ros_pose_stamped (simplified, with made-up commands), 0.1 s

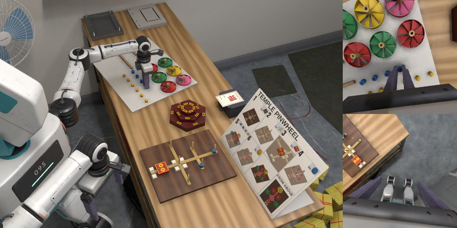R 372 32 236, 0 0 -100, 0 -100 0, 128. L 91 759 21, 0 0 -100, 74 -67 0, 16. Base. Camera 782 -337 1160, -31 62 -73, 90 44 0
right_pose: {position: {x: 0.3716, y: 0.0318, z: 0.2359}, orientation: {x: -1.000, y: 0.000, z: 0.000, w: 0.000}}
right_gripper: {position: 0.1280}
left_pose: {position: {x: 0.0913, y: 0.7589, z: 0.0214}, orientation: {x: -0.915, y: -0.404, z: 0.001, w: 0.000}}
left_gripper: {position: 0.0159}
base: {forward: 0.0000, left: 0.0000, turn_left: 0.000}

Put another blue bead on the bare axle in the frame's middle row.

left_pose: {position: {x: 0.0913, y: 0.7589, z: 0.0214}, orientation: {x: -0.915, y: -0.403, z: 0.001, w: 0.000}}
left_gripper: {position: 0.0000}
